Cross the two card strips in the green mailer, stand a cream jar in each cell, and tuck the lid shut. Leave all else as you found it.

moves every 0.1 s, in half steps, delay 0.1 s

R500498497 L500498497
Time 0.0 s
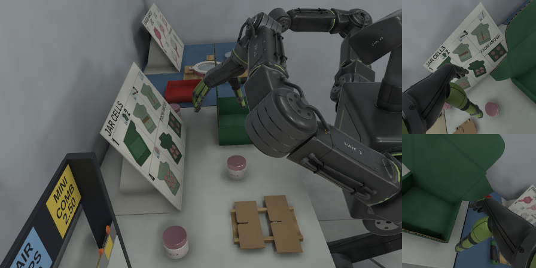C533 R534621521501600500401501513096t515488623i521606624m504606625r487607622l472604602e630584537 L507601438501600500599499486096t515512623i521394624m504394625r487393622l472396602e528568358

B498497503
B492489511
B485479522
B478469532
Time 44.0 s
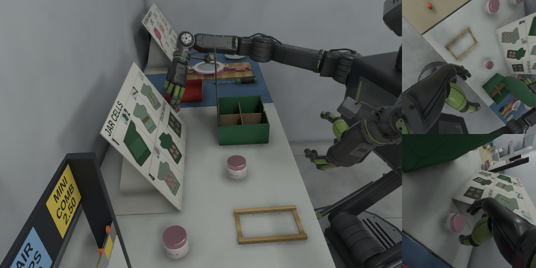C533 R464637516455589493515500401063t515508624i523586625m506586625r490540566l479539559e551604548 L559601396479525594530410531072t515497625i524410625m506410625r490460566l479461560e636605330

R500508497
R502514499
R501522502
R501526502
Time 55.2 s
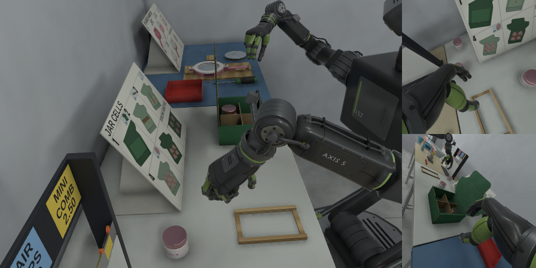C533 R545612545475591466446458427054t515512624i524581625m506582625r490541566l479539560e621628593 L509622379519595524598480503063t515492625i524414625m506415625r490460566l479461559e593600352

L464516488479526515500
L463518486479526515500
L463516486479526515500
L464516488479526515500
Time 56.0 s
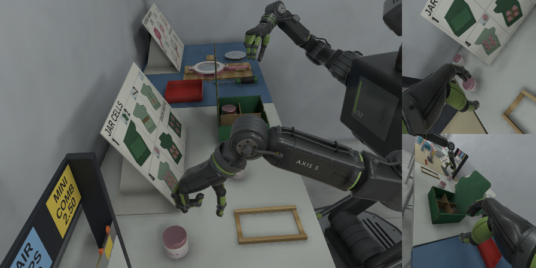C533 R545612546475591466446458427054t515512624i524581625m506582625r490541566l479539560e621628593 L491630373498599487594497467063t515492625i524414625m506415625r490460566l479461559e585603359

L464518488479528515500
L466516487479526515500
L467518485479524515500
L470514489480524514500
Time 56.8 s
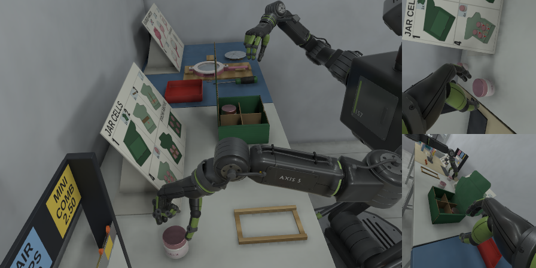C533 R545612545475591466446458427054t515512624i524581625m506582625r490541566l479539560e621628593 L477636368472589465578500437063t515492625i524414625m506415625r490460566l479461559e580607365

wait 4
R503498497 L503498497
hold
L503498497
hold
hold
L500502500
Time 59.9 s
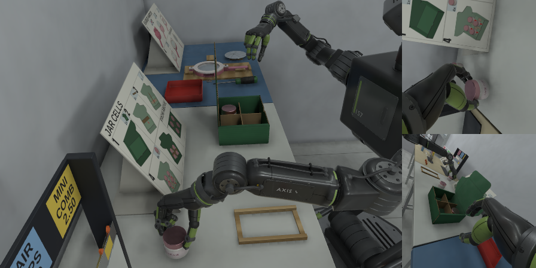C533 R545612545475591466446458427054t515512624i524581625m506582625r490541566l479539560e621628593 L475645368471589465578500437052t515489625i524422626m506423626r490460566l479461559e580612364

Li499505499r500500497
Lt501488499i499508499m500508499r500500497l501500497
Lr500500497
Lm500507499r500500497l500500498
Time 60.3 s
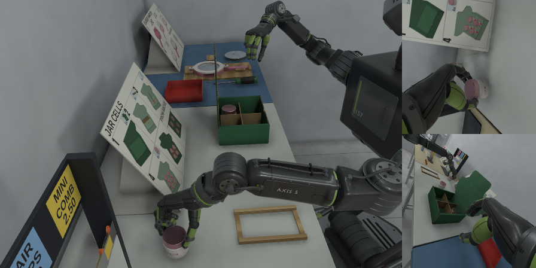C533 R545612545475591466446458427054t515512624i524581625m506582625r490541566l479539560e621628593 L475645368471589465578500437049t515486624i524422625m506423625r490460562l480461556e580612364

Li500506499r500500497l500500498
hold
L503490497t500487498r500499497l500499498
L504480502
L507466512
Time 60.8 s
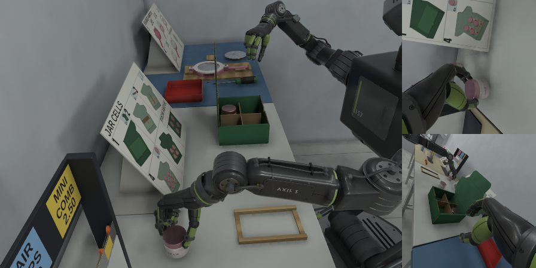C533 R545612545475591466446458427054t515512624i524581625m506582625r490541566l479539560e621628593 L476644368472589465578500437048t515486625i524422625m506424625r491460558l479460553e580611364

L514458527502502499500
L526458551505502496500r499499499l500499499
R503496497 L537460573506502495500e508476488
L541462585508504494500e512474490
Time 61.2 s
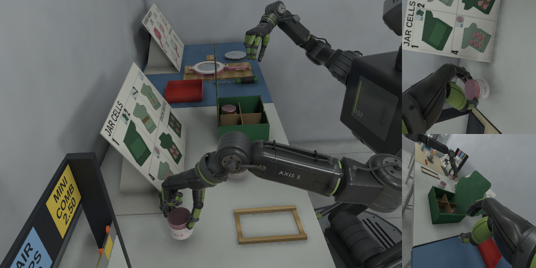C533 R545612545475591466446458427054t515512624i524581625m506582625r490541566l479539560e621628593 L479636377473590467577500436048t515486624i524422625m506424625r490459557l479459552e581608363

L544464588508504494500t501487499r500498499l500499499
L544464591508502494500
R502498499 L544464591508502494500
L545466592508504494500
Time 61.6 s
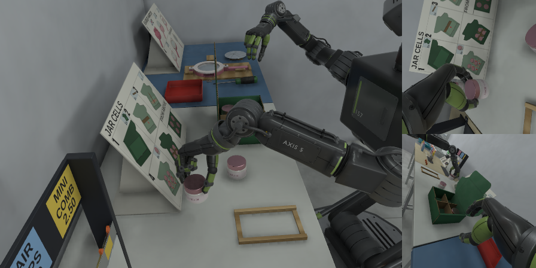C533 R545612545475591466446458427054t515512624i524581625m506582625r490541566l479539560e621628593 L489629397476593472575500434048t515486625i524422625m506424625r490457556l478458551e583603362

L547464591506504492500
L553464586504506492500e494472518
L562466581499506493500e497464518
L569466575494506492500
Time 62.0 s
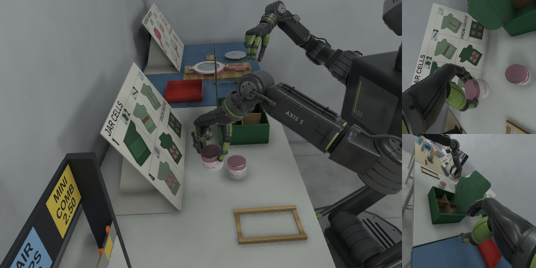C533 R545612545475591466446458427054t515512624i524581625m506582625r490541566l479539560e621628593 L500621417480595476573497431048t515486625i524422625m506424625r490457556l478458550e582598365

L574466571490508490500
L577464571488508492500
L578466570488508492500
L576466570488508492500
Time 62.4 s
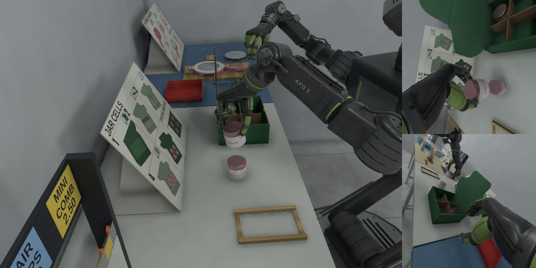C533 R545612545475591466446458427054t515512624i524581625m506582625r490541566l479539560e621628593 L517615433484594469568487428048t515486625i524422625m506424625r490457556l478458550e581591370

L570470569489508493500e494456546
L550484573493508498500e492466550
L525500578498506504500e486484553
L495520582503506510500e479502556
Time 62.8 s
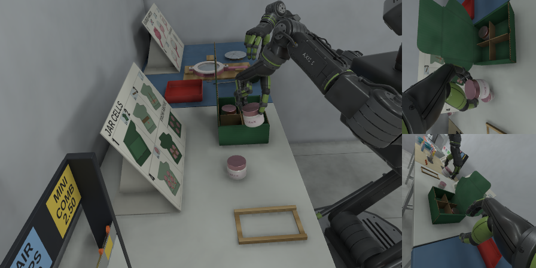C533 R545612545475591466446458427054t515512624i524581625m506582625r490541566l479539560e621628593 L530610449485592463564480425048t515486625i524422625m506424625r490457556l478458550e580582380

L472532585507506518500e476512556
L465540586508504519500e476520556
L463540585508504519500e479522559
L468532571508506516500e487514550
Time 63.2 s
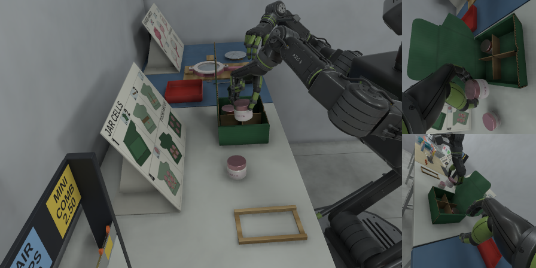C533 R545612545475591466446458427054t515512624i524581625m506582625r490541566l479539560e621628593 L524618469473591467563491423048t515486625i524422625m506424625r490457556l478458550e575584392

L475524554507504515500e496498537
L486512530506502511500e501492523
L495504512e500496510
hold
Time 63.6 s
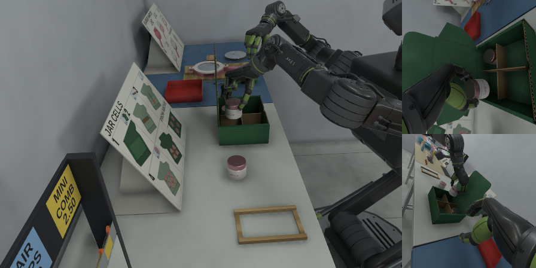C533 R545612545475591466446458427054t515512624i524581625m506582625r490541566l479539560e621628593 L519623479465589472561499421048t515486625i524422625m506424625r490457556l478458550e573585400

hold
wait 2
L497502500
L494508499
L493522501
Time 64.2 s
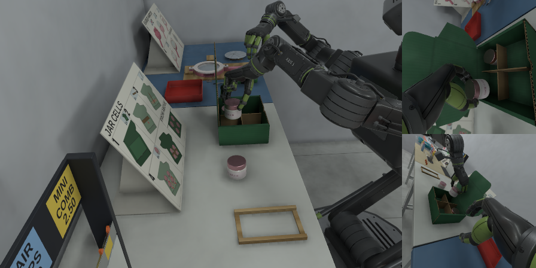C533 R545612545475591466446458427054t515512624i524581625m506582625r490541566l479539560e621628593 L518623480464589472561500421048t515486625i524422625m506424625r490457556l478458550e573585400

L494534502
L496548501
L499554498
L502554499
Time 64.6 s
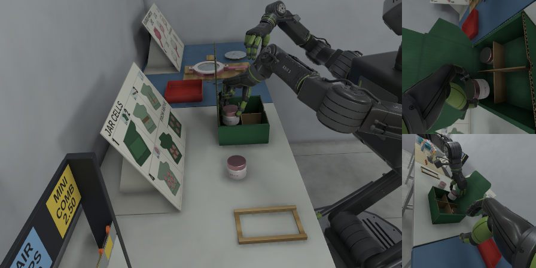C533 R545612545475591466446458427054t515512624i524581625m506582625r490541566l479539560e621628593 L516631480464589472561500421048t515486625i524422625m506424625r490457556l478458550e572589401

L502548499
L502538499
L502526499
L503516497
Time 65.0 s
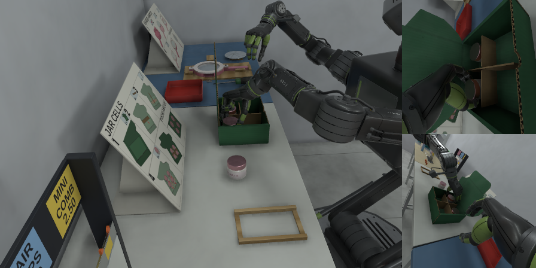C533 R545612545475591466446458427054t515512624i524581625m506582625r490541566l479539560e621628593 L516642480464589472561500421048t515486625i524422625m506424625r490457556l478458550e570595400

L502508499
hold
L500502497
hold
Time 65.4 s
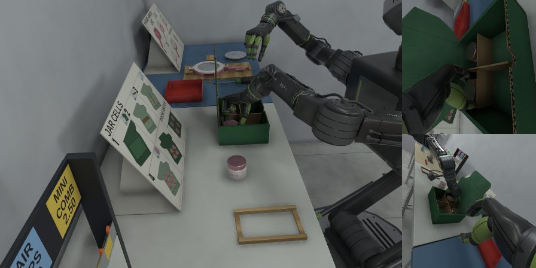C533 R545612545475591466446458427054t515512624i524581625m506582625r490541566l479539560e621628593 L517644480464589472561500421048t515486625i524422625m506424625r490457556l478458550e570596400

hold
Lt500490499i499505500m500505499
Lt500497500i500502500m500502500
Lt500501500i500499500m500499500
Lt500503500i500497500m500497500
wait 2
L502498499
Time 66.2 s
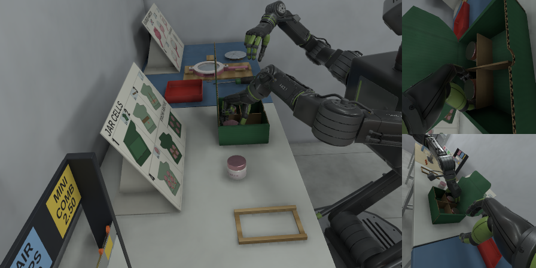C533 R545612545475591466446458427054t515512624i524581625m506582625r490541566l479539560e621628593 L516645480464589472561500421054t514489625i524419625m506421626r490457556l478458550e570597400

L502496499
L502490499t500499500m500498500r500501502l500501501
L502476499r500502504l500501503
L502462496t501499500r500503505l501502506
L505446491500502500500r500501506
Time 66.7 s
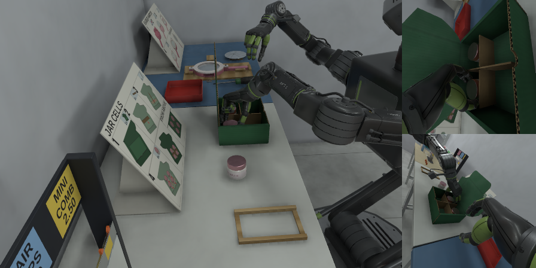C533 R545612545475591466446458427054t515512624i524581625m506582625r490541566l479539560e621628593 L517642480464589472561500421055t514489625i524419625m506419626r490459558l478459552e570596400

L510436481502506499500l500500503
L521444457505512493500r500499503l500500502
L534462431507518489500t500499500r500500502l500501502
L538480411510522487500r500500502l501501503
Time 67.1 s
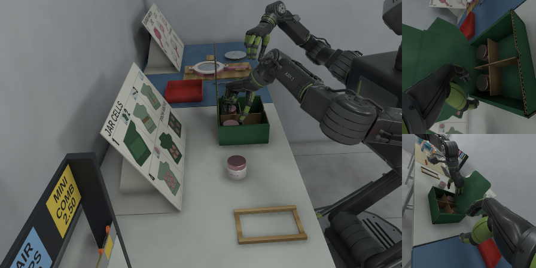C533 R545612545475591466446458427054t515512624i524581625m506582625r490541566l479539560e621628593 L520630474465591477556500417055t515488625i524419625m506419626r490459564l478460557e572591394

L534494402510522484500l500500502
L514506400510516481500r500501501l500500501
L493516400511508475500
L473524398511502473500e522536448
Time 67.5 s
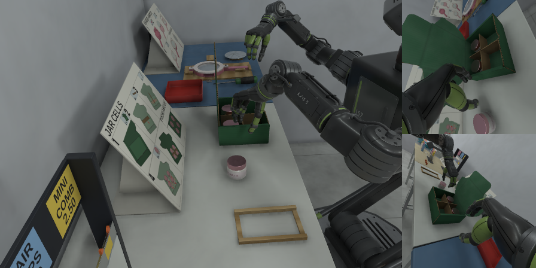C533 R545612545475591466446458427054t515512624i524581625m506582625r490541566l479539560e621628593 L525629453474596488544501410054t515488625i524419625m506419626r490460566l478461559e578597372

L463526401511498473500
L467524416509498477500
L475518435507498484500
L485510460502498490500
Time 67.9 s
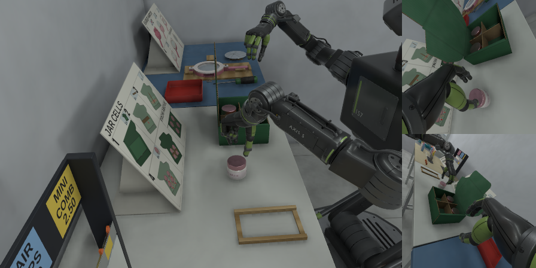C533 R545612545475591466446458427054t515512624i524581625m506582625r490541566l479539560e621628593 L519635434492600496544500410054t515488625i524419625m506419626r490460566l478461559e582605362

L495504481502500496500
L501498494502500499500
L500498497
hold
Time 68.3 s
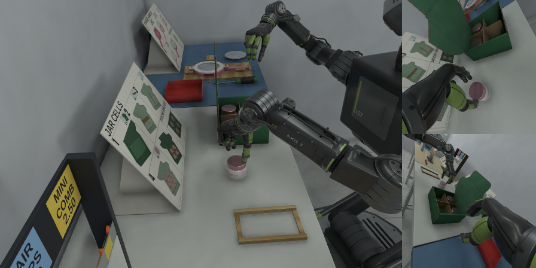C533 R545612545475591466446458427054t515512624i524581625m506582625r490541566l479539560e621628593 L517636431495600498545500411054t515488625i524419625m506419626r490460566l478461559e583607361

hold
L500502500t500504500i500495500m500495500
L500506500
L499516498t500504500
L499522498
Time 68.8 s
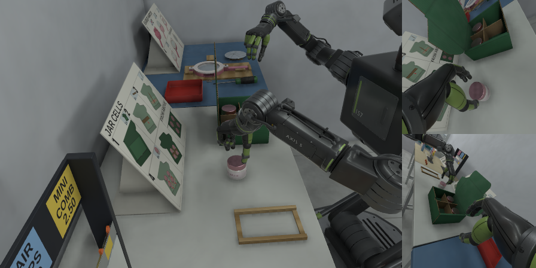C533 R545612545475591466446458427054t515512624i524581625m506582625r490541566l479539560e621628593 L517636431495600498545500411060t515490625i524416625m506415626r490460566l478461559e583608362

L499526498
L499526498
L502522499
L502514499
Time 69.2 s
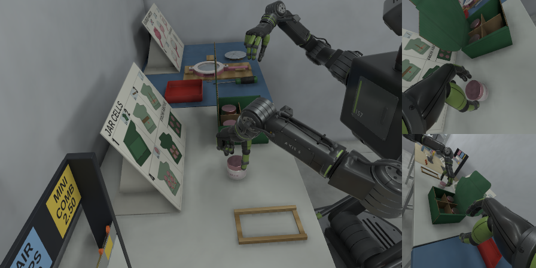C533 R545612545475591466446458427054t515512624i524581625m506582625r490541566l479539560e621628593 L516642431495600498545500411063t515492625i524414625m506414626r490460566l478461559e583611361

hold
L502500499
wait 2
Lt500495500i500505500m500505500
hold
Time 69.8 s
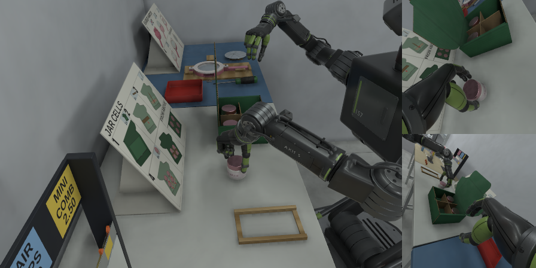C533 R545612545475591466446458427054t515512624i524581625m506582625r490541566l479539560e621628593 L516644431495600498545500411063t515492625i524414625m506414626r490460566l478461559e583612361

Li500505500m500505500
Lt500496500i500505500m500505500
Lt500496500i500505500m500505500
Lt500501500i500505500m500506500
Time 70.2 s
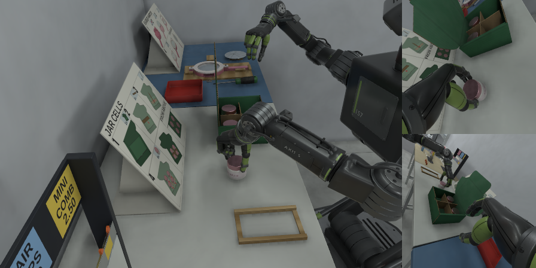C533 R545612545475591466446458427054t515512624i524581625m506582625r490541566l479539560e621628593 L516644431495600498545500411053t515488625i524420625m506420626r490460566l478461559e583612361

Li499500500m500506500
Lt500496500i499501500m500501500
Lt501489499i499502500m500501499r500499498l501500498
Lt501484498i500505499m500503498r500500497
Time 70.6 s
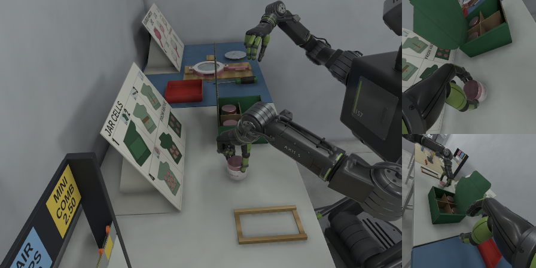C533 R545612545475591466446458427054t515512624i524581625m506582625r490541566l479539560e621628593 L516644431495600498545500411051t515489625i524422625m506424626r490460566l478461559e583612361

Lt501487498l501499497
Li500508499m500507498r500500497
Lt500489499r500500497l501500498
Li499508499m500507499l500500498
Lt500488499r500500497l500500498
hold
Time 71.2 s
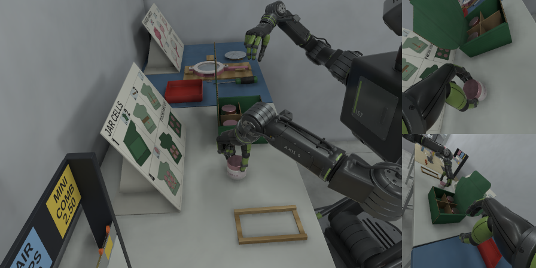C533 R545612545475591466446458427054t515512624i524581625m506582625r490541566l479539560e621628593 L516644431495600498545500411048t515486624i524423625m506424625r490460561l479460555e583612361

L502490499m500505499r500499497l500499498
L503480500
L506464511501500504500e498474504
L509450524505502509500r499499499l500499498
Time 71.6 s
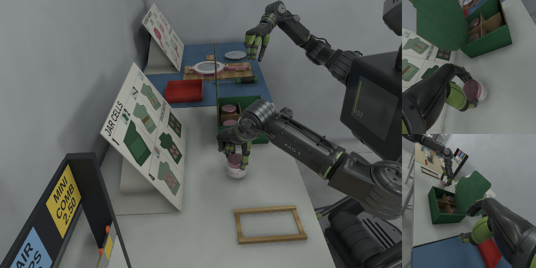C533 R545612545475591466446458427054t515512624i524581625m506582625r490541566l479539560e621628593 L517642431495600498545500411048t515486624i524423625m506424625r491459558l479459553e583611361

L517442546508504516500
L523438566512506521500
L528436578513508525500t501487498r500499499
L530438581514508527500
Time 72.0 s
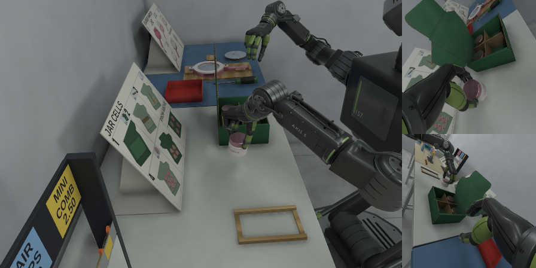C533 R545612545475591466446458427054t515512624i524581625m506582625r490541566l479539560e621628593 L520629443482598505541512410048t515486624i524423625m506424625r490458557l478458551e582606362

L530440584516508526500
L530442584515508524500e488474526
L528456588509504514500
L527474592501498502500
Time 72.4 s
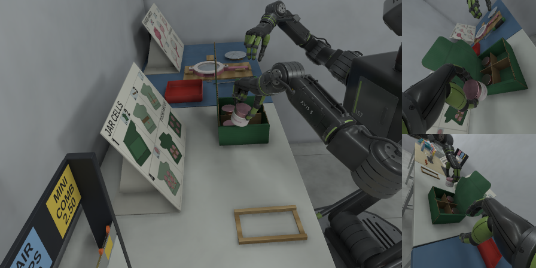C533 R545612545475591466446458427054t515512624i524581625m506582625r490541566l479539560e621628593 L526617463465592516532528410048t515486624i524423625m506424625r490458556l478458551e580602366

L525496596495494488500
L523510597489490478500
L522518599484488471500e474462617
L522520599486486470500e487454622
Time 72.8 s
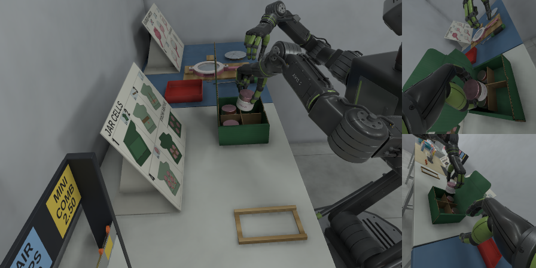C533 R545612545475591466446458427054t515512624i524581625m506582625r490541566l479539560e621628593 L531617484476597508540518410048t515486624i524423625m506424625r490458556l478458551e574595384

L520518587487488475500e502450610
L517512568489490480500e511456592
L510506541495494488500e508476560
L504502517499498496500
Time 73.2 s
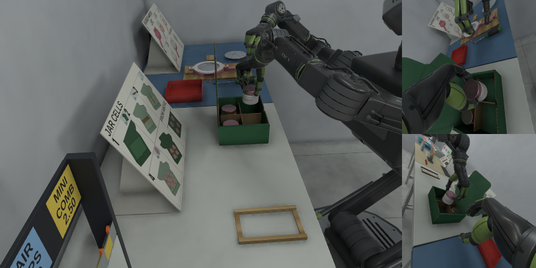C533 R545612545475591466446458427054t515512624i524581625m506582625r490541566l479539560e621628593 L536622502494600497549501413048t515486624i524423625m506424625r490458556l478458551e573585407

hold
hold
hold
hold
L503502500
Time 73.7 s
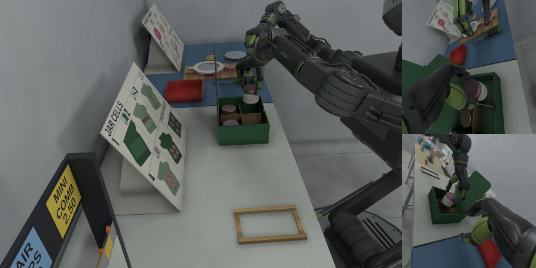C533 R545612545475591466446458427054t515512624i524581625m506582625r490541566l479539560e621628593 L536622503495600497550500413048t515486624i524423625m506424625r490458556l478458551e574584410

L504510502
L507522502500500497500
L507536502
L506548501500500500500
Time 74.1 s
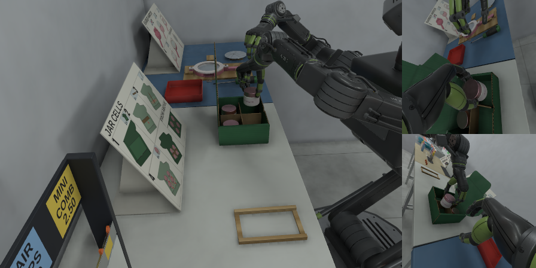C533 R545612545475591466446458427054t515512624i524581625m506582625r490541566l479539560e621628593 L537626504496600497550500413048t515486624i524423625m506424625r490458556l478458551e573585410

L503554500t502487499r500499499
L502552499e494516502
L500548497
L500538497
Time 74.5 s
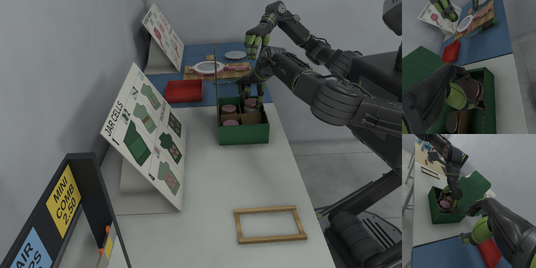C533 R545612545475591466446458427054t515512624i524581625m506582625r490541566l479539560e621628593 L537638504496600497550500413048t516486624i524423625m506424625r490457556l478458551e571590410

L502528499
L502516499
L502510499
hold
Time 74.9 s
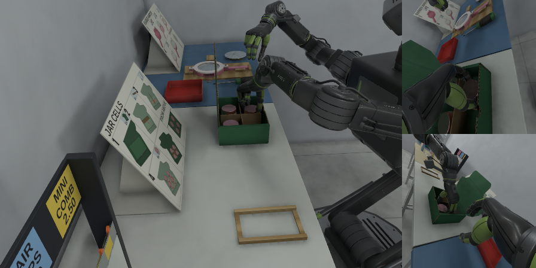C533 R545612545475591466446458427054t515512624i524581625m506582625r490541566l479539560e621628593 L537644504496600497550500413048t516486625i524423625m506424625r490457556l478458551e570593409

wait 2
L500502497t500494500i499503500m500503500
Lt500499500i500500501m500501500
Lt500502500i500498500m500498500
Lt500503500i500497500m500496500
Lm500497500
hold
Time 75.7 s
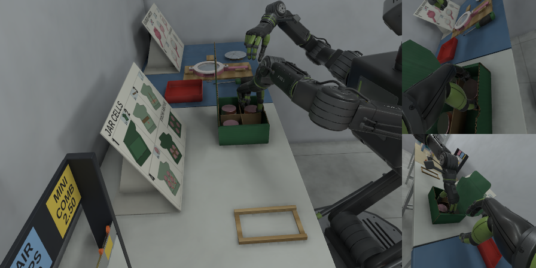C533 R545612545475591466446458427054t515512624i524581625m506582625r490541566l479539560e621628593 L537644504496600497550500413052t516488625i524421626m506422626r490457556l478458551e570593409

L502496499t500499500m500498500r500501502l500501501
L502494499r500502506l501502505
L502484499r500501505l500501504
L500470497t499499500r500501503l500501503
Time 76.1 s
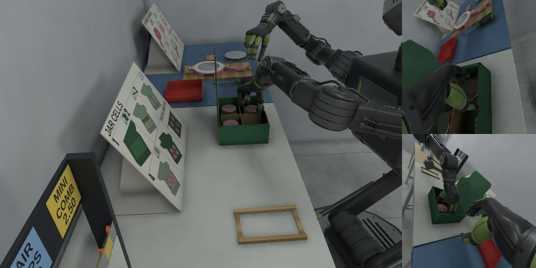C533 R545612545475591466446458427054t515512624i524581625m506582625r490541566l479539560e621628593 L537644504496600497550500413055t516489625i524419626m506419626r490458558l478459552e570593409

L502454493500498500500i500499500r500502503l500500502
L503438485500496500500r500502504
L505438465501492502500e512462474
L507452440503484503500l500500502e516460448
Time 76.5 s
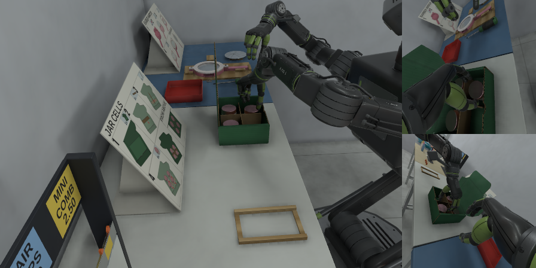C533 R545612545475591466446458427054t515512624i524581625m506582625r490541566l479539560e621628593 L537635503496600497551500414054t515488625i524419626m506418626r490461563l478460556e572589408

L511468416504478502500r500499501e522464425
L513480399504474502500r500499501
L512486392504470502500r500499501l501500501
L514488390504470502500
